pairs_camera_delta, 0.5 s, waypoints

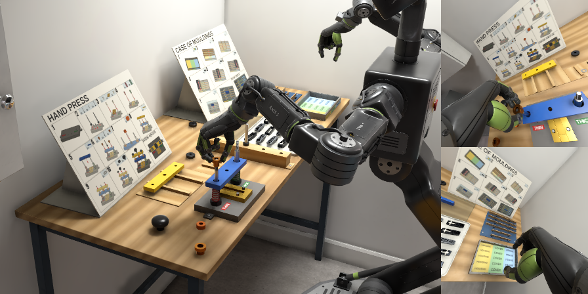R 395 -332 2089, -3 91 42, -69 -32 65, 27, tips 15 18 125, 15 75 126, 7 44 74, -10 40 66, -21 39 60. L -10 26 1487, -1 89 45, 98 9 -16, 17, tips 15 -31 124, 24 -63 125, 7 -63 125, -11 -43 58, -22 -41 52. Base. Camera 828, 2 -90 -43

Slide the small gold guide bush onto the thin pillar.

R: position x=-1 y=+0 z=+1 rotation rx=+0.1 ry=-0.2 rz=+0.1 grip=+1 thumb thumb_x=+1 thumb_y=+0 thumb_z=+0 index index_x=+1 index_y=+0 index_z=+0 middle middle_x=-1 middle_y=+0 middle_z=-1 ring ring_x=+0 ring_y=+0 ring_z=-1 little little_x=+1 little_y=+0 little_z=-1 | L: position x=+0 y=+13 z=+6 grip=-15 thumb thumb_x=+1 thumb_y=-6 thumb_z=-2 index index_x=-2 index_y=+4 index_z=-1 middle middle_x=+0 middle_y=+2 middle_z=-2 ring ring_x=+1 ring_y=+0 ring_z=-1 little little_x=+1 little_y=+0 little_z=+0 | base forward=+0 left=+0 turn_left=+0.0
